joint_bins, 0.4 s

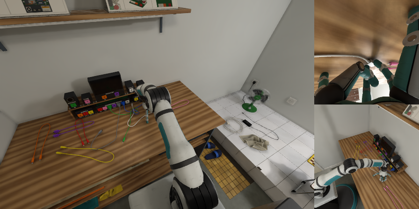R joints 3 61 63 -22 67 125, 702 -114 9, -17 -34 -93, -42 -82 38, 39, tips 0 28 100, 113 -38 127, 16 22 147, -16 22 147, -112 -36 129. Torso joints 631. Base. Camera 19 153 783, 67 -30 -68, -41 -91 0

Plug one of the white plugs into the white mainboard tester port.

128 129 127 128 128 128 25 128 128 128 126 130 131 123 125 129 132 124 129 128 127 128 128 128 128 128
